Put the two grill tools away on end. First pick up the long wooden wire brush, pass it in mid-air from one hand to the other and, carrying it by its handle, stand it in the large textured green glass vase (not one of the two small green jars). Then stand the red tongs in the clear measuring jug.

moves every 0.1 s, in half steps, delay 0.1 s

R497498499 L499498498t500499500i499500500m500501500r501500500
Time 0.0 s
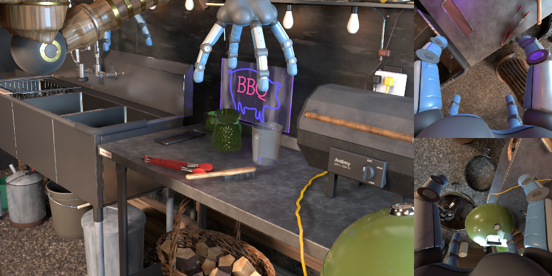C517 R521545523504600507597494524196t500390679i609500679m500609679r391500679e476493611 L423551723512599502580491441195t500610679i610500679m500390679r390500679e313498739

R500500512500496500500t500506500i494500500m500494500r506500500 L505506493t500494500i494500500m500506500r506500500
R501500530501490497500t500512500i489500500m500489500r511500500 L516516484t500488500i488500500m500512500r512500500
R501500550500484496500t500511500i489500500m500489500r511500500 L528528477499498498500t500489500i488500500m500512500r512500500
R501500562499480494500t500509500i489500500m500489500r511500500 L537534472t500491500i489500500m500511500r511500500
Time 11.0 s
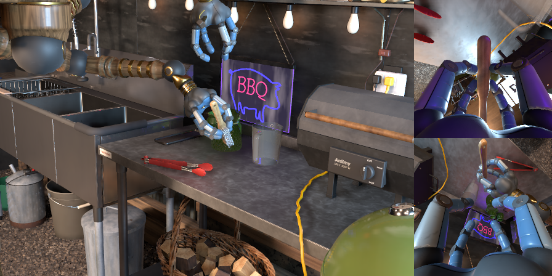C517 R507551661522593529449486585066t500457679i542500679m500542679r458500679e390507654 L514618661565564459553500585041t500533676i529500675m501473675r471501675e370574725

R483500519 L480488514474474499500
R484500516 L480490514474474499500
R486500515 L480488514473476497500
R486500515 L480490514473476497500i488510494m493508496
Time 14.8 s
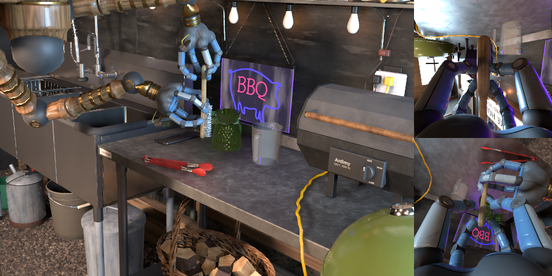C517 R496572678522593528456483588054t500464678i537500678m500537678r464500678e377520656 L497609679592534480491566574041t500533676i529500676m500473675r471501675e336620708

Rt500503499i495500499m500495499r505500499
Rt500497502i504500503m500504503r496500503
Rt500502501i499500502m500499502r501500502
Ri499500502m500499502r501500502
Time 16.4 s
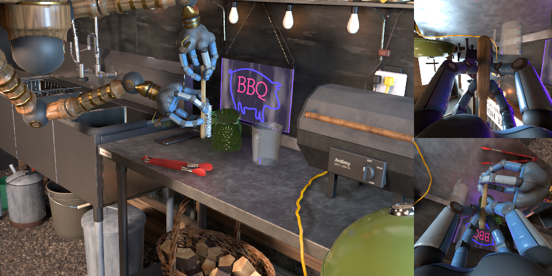C517 R496572678522593528456483588021t500480679i520500680m500520680r482500680e377520656 L497609679592534480491566574041t500534676i529500676m500473675r471501675e336620708

Rt500502498i495500497m500495497r507500497
Rt500507495i487500492m500487492r516500492
Rt500512492i480500488m500479487r522500488
Rt500514492i478500487m500478487r523501487
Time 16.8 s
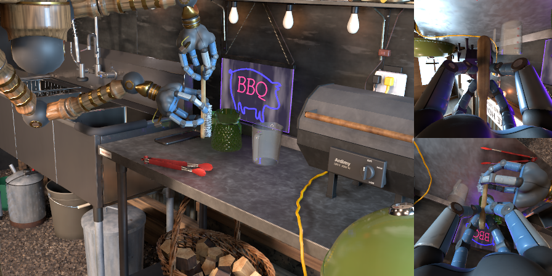C517 R496572678522593528456483588017t500482678i518500679m500518679r483499679e377520656 L497609679592534480491566574041t500534676i529500676m500473675r471500675e336620708

hold
Ri480498489m499479488r520502488
Ri480497489m498479488r520503488
hold
Lt500493497i491507495m496505498r508497497
Lt500498499i497503498m498502499r503499499
Ri481496489 Lt500501500i501500500m500499500r499500500
Lt500501500i501500500r499500500
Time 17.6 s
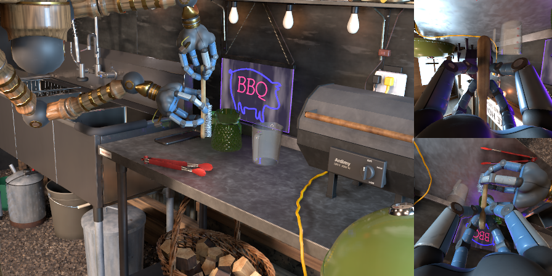C517 R496572678522593528456483588016t500482678i517502678m501517679r484499679e377520656 L497609679592534481491566574042t500534676i530500676m501473675r471501676e336620708

Ri481495489r520504489 Lt500502500i502501500m499498500r498500500
Lt500503500i502501500m499498500r497500500
Lt500507501i508501501m499491501r491499501
Lt500513502i515501502m499484502r486499502
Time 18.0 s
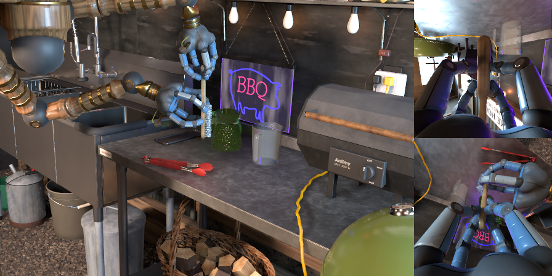C517 R496572678522593528456483588016t500482678i517500678m502517679r485499679e377520656 L497609679592534481491566574048t500537676i532500676m500470675r469501676e336620708

Rm495479488 Lt500510502m500485503r487499502
Lt500505501r491500501
L496498498t500502500i505500501m500494501r494500501
L479492500t500504501i506500501m500493501r493500501
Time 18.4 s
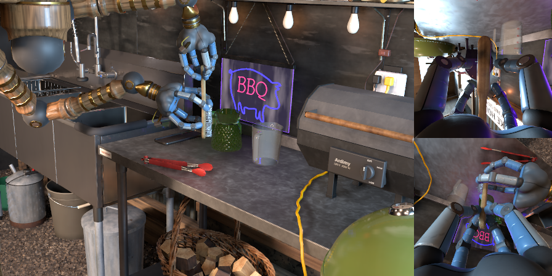C517 R496572678522593528456483588016t500482678i517500678m502517679r485499679e377520656 L497609679592534480491566574074t500548678i546500678m500455678r455500678e336620708

L458484504e468500509
Rm494479488 L438478509503500505500t500503500e458492520
R499494498 L428478512505502513500
R501484502 L428484512509504523500
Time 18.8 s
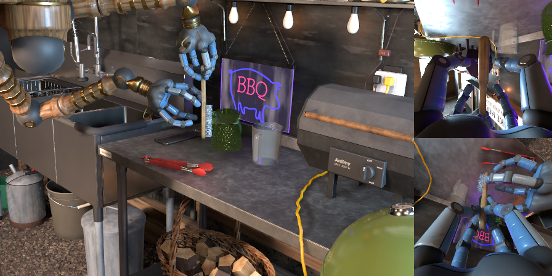C517 R496572678522593528456483588016t500482678i517500678m502517679r485499679e377520656 L487605681591537481489565575083t500552679i551500679m500449679r449500679e329620710

R504470507 L433490509513504530500
R508456514500498500500 L441500507514504536500e502430563
R511444523500496500500i481496489m493479487r519504488 L449510504514504536500e513422562
R516436539500496500500 L461522500514506536500e522430550
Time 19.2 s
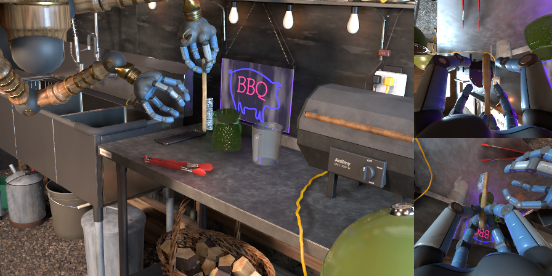C517 R497565681522593528455484588016t500482678i517500678m502517679r485499679e378517656 L472605683581557483478555581084t500552679i551500679m500449679r449500679e325611719

R520434553501494497500 L469532499515506538500
R526442568501492497500e548486502 L476538498515504538500
R529456581502492499500 L480540498514504536500
R533474588502492499500 L482540497514504536500
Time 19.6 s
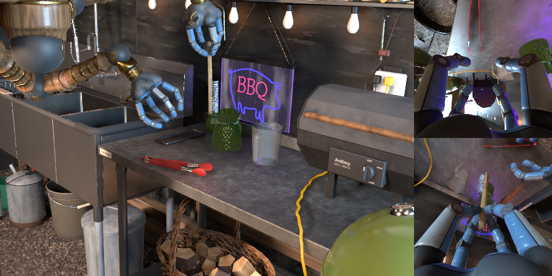C517 R502552695521593528451485586016t500482678i517500678m502517679r485499679e386512655 L465614684563577488468539586084t500552679i551500679m500449679r449500679e330598728

R533488592501492497500i481495489m492479487r519504489 L480540498514504536500
R532498590502492496500 L479542496514504536500
R531502589503492498500 L477544497513504534500
R529504581503494498500 L478544499514504531500
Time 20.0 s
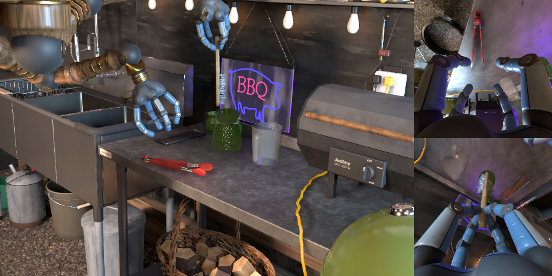C517 R509550716520594529446486583016t500482678i517500678m501517679r485499679e399511656 L460624684540591495463521590084t500552679i551500679m500449679r449500679e340588731

R526504573503494498500 L480544498513502530500
R522506566503494498500 L478542499512502528500
R520506558 L476544498510502524500
R517508548m491479487 L477544500507502517500
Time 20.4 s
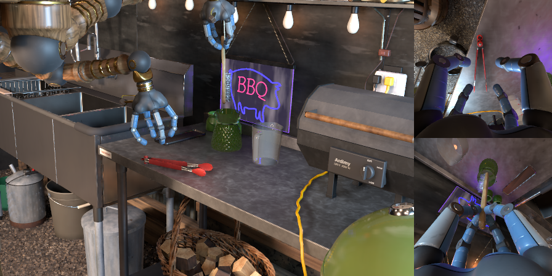C517 R515552732520594529443487581016t500482678i517500678m501517679r485499679e415512654 L454634685520598503462505592084t500552679i551500679m500449679r449500679e349583731

R514506536504498500500 L479542500505502509500
R507502519 L486524499502500503500
Rt501515491i482494489 L494506497
hold
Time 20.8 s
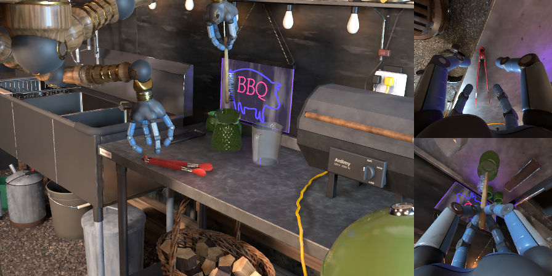C517 R518553740520593530442487580016t500482678i517500678m501517679r485499679e426513652 L450642686514599505462500593084t500552679i551500679m500449679r449500679e350585730

hold
R501516495
R504534495
R504548495501500502500
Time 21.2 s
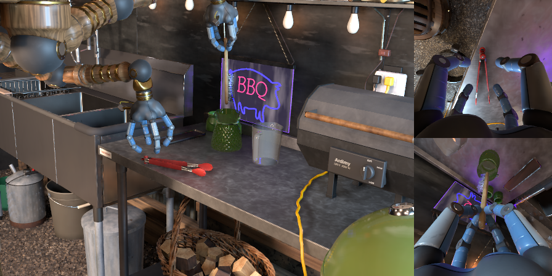C517 R518555740520593531442486580016t500482678i517500678m501517679r485499679e425513652 L450641685514599505462500593084t500552679i551500679m500449679r449500679e350585730

R502554496499500503500
R501564495
R500568496t501515491i482494490m490479487r519505488
R498572497
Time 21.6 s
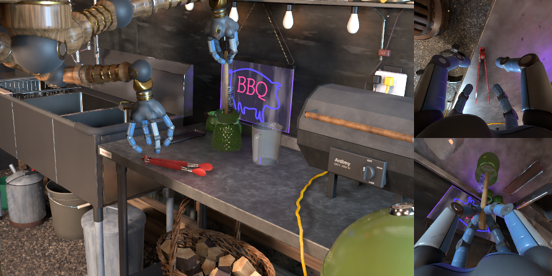C517 R519569740518594530442485580016t500482678i517500678m501517679r485499679e424519654 L450641686514599505462500593084t500552679i551500679m500449679r449500679e350585730

R500568496
R501564495
R500558496
R500554496
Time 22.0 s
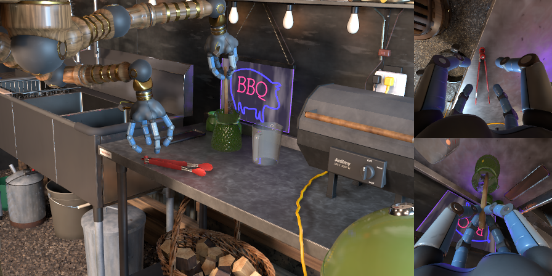C517 R519584740518594530442485580016t500482678i517500678m501517679r484499679e422527655 L450641686514599505462500593084t500552679i551500679m500449679r449500679e350585730

R498546497
R498540497
R500534496t501515491i483493490m490479487
R500528496e517526497
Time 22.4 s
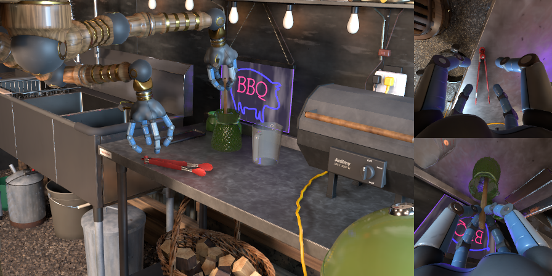C517 R519595740518594530442486580016t500482678i517500678m501517679r484499679e421533656 L450641686514599505462500593084t500552679i551500679m500449679r449500679e350585730

R500524496e517526497
R500518496
R500510496
R498506497
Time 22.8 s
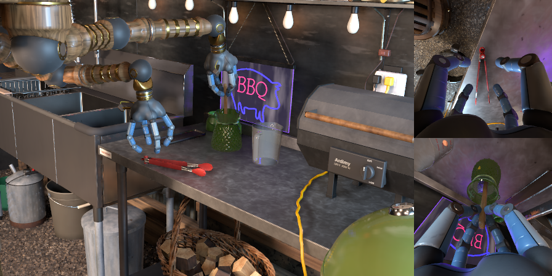C517 R519600740518594530442486580016t500482678i517500678m501517679r484499679e421537656 L450641686514599505462500593084t500552679i551500679m500449679r449500679e350585730

hold
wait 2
Rt501508496i491496496m496489494r510503495
Rt500499500i499500500m500499500r501500500
R500500496i501500500m500501500r499500500
